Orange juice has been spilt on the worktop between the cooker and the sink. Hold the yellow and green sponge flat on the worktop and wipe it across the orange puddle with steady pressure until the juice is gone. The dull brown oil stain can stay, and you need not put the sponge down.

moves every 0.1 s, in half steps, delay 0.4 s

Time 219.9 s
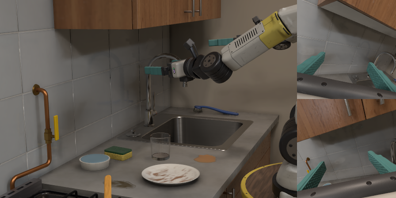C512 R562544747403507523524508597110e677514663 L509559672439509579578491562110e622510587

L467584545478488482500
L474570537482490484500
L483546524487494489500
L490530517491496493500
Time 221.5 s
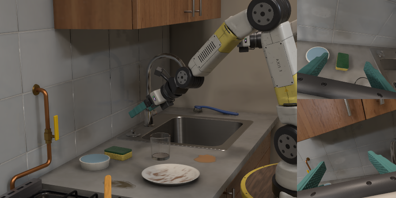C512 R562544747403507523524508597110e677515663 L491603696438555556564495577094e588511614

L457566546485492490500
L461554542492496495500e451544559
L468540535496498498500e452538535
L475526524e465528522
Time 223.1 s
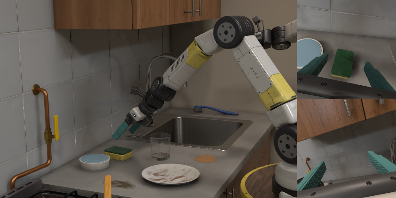C512 R562544748403507523524508597110e677515663 L473629716442572539557500582094e568527646

L485528506
L475544511
L472556513
L479554512
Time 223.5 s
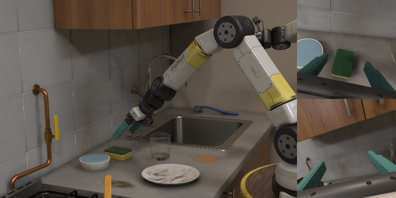C512 R562544748403507523524508597110e677515663 L473629715442572539557500582094e569527645

L487544507500500500484
L494532503
L496524500
L500512500
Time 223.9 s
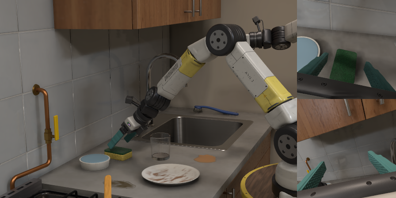C512 R562544748403507523524508597110e677515663 L468640718443572539556500583094e563534652

hold
hold
L502498498500500500468
hold
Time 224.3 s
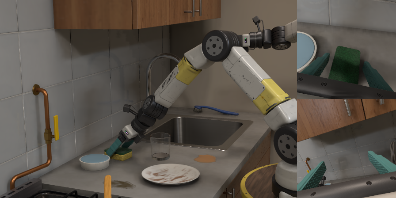C512 R562544748403507523524508597110e677515662 L466647719443572539556500583078e561539657

L500500498
hold
L500498498
L502486498
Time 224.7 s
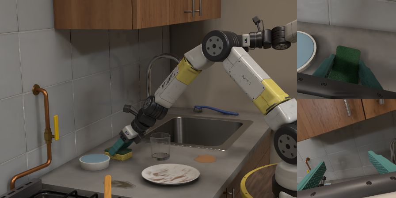C512 R562544748403507523524508597110e677515663 L466647720443572539556500583051e561540657

L502472498
L502452498
L504438496
L511426493
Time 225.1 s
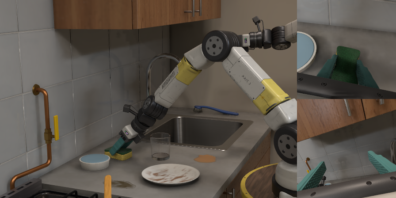C512 R562544748403507523524508597110e677515663 L466647719443572539556500583048e561540657

L515420488
L518428486
L520440486
L517458490
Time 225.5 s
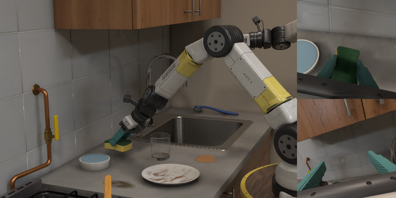C512 R562544748403507523524508597110e677515663 L466636719443572539556500583048e561535651

L513472491
L507486495
hold
hold
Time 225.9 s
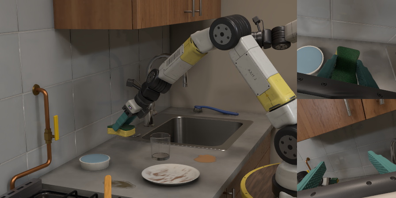C512 R562544748403507523524508597110e677515663 L470621717442572539556500583048e565527640

L516494498502504500500
L532488497502510500500
L553480496500518500500
L569480495500526500500
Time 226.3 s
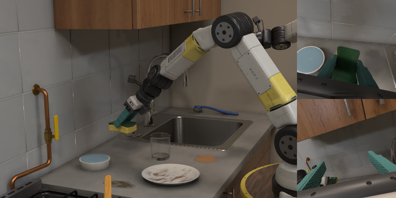C512 R562544748403507523524508597110e677515663 L471619716443572539556500583048e566525637

L577482494500532500500
L575486494500536500500
L571488496500536500500
L569492497500536498500
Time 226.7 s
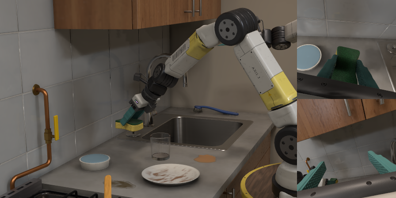C512 R562544748403507523524508597110e677515663 L480616716447572545565500576048e568522632

L569496497500536498500
L567498495500536498500e454528421
L565500497500536498500e446538422
L563500495502536498500e447544428
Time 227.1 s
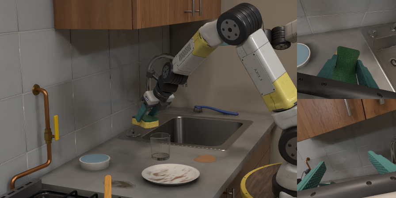C512 R562544747403507523524508597110e677515663 L496613715460572557582501557048e567520615

L563504495502536500500e449546436
L563508495500536500500e449550446
L563514495500536498500e449554454
L563518495500536498500
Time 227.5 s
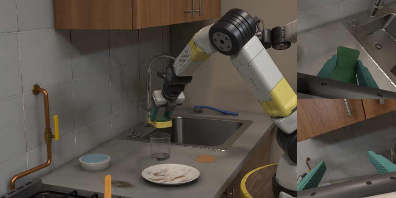C512 R562544747403507523524508597110e677515663 L510613714477572565594500533048e559524599

L563528495500536498500
L559540492500536498500
L553554494502536500500
L545568495500534500500
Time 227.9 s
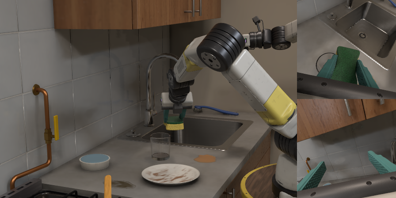C512 R562544747403507523524508597110e677515663 L524616713495572569600500506048e550534587

L539580496500528500500
L531586495500518500500
L521572496500510500500
L512552497e486518515
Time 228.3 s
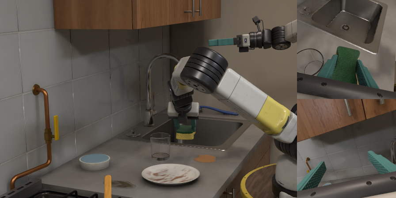C512 R562544747403507523524508597110e677515663 L536626712514572568598501479048e538548582

L508540499e492506515
L504528498
L502514498
hold
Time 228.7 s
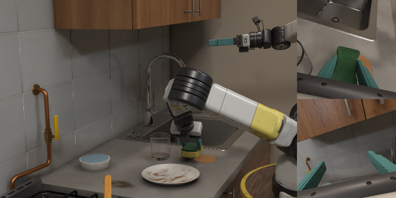C512 R562544747403507523524508597110e677515663 L541643711523572566594500467048e528562584

hold
hold
L510502497
L525502491
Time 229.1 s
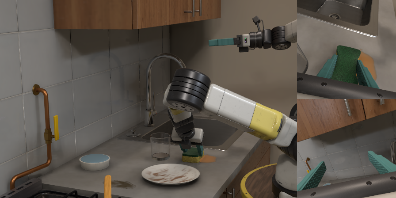C512 R562544747403507523524508597110e677515663 L542648711523571566594501467049e527563586

L538502486
L548504483
L552504481
L554504482
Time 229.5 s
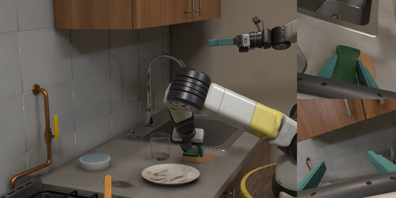C512 R562544747403507523524508597110e677515663 L543648711523571566594501467048e528562586

L554504482
L552504481
L552502485
L551504495
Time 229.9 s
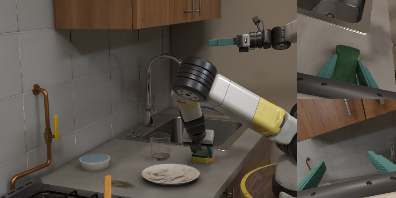C512 R562544747403507523524508597110e677515663 L552648707522571566595501467049e531555587

L543504513
L531504531
L512504539
R502500500 L488502537
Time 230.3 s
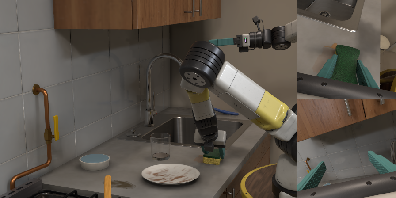C512 R562544747403507523524508597110e677515663 L563648704522571566594501467049e537546590

L471502531
L457504524
L452504519
L448502517
